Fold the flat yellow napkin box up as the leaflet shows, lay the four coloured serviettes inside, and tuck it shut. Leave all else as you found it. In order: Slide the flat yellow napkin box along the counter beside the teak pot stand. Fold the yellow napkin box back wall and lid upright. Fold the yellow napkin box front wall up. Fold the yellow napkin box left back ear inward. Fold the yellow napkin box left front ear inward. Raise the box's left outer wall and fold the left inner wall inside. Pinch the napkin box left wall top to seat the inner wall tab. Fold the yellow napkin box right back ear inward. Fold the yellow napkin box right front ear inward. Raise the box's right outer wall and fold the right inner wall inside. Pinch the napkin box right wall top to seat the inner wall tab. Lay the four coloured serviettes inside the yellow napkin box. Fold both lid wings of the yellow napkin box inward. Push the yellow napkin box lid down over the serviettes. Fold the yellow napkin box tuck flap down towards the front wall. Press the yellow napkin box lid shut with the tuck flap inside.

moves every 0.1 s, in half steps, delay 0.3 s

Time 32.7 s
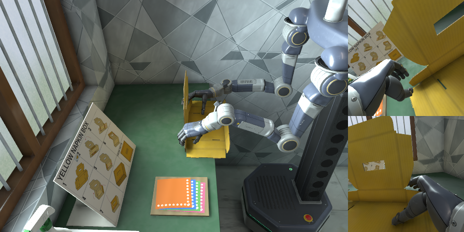C538 R512722549451553431415454525096t520487623i521599626m504607625r488606622l474596606e635709568 L504714476480598507597520487034t515478624i521429625m504428625r488428622l472426609e608705464

Ri501498501l499502499
Ri501497501l499503499
hold
Rt471495492 L499502502
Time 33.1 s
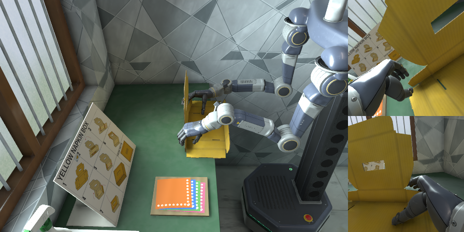C538 R512722549451553431415454526096t519487623i521599626m504607625r488606622l474595606e635709568 L504715476480598506597521486034t515478624i521429625m504428625r488428622l472426609e608705464

Rt472495492i502498500l500499500
hold
Rt473495493i502499500
Rl500499500
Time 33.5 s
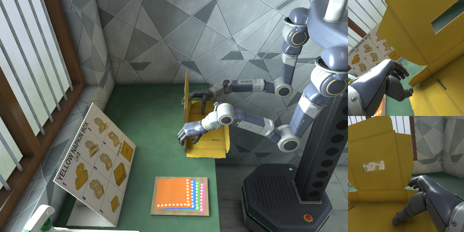C538 R512722549451553431415455526096t519487623i520598626m504607625r488606622l473598605e635709568 L504715476480598506597521486034t515478624i521429625m504428625r488428622l472426609e608705464

Rt474494493l500499501 L497504501
Rt474494493l500498501 L490522506497500501500
Ri501498501 L483538509495502501500
Rl500498501 L489536507
Rt474494493i501497501 L501522503497504501500
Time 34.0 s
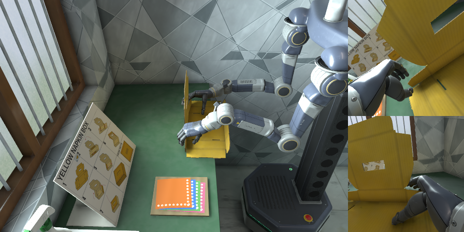C538 R512723549451553431415454525096t520488623i521598626m504607625r488606622l474597605e635709568 L503717477480598505597521486034t515478624i521429625m504428625r488428622l472426609e608705464

L529508498497508501500
Rt475494494 L550500497500510500500
Rt476494494i501498500 L555498504500512500500
Rt475494494i501499500 L550500513500512500500
